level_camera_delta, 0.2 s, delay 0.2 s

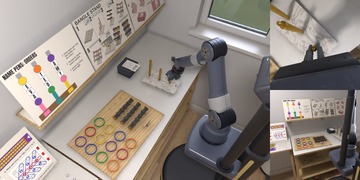R 252 1207 1096, -16 95 27, 86 0 51, 15. Base. Camera 2078, 0 77 64, 100 0 0

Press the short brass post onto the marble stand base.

R500509500500500500485 B500500500
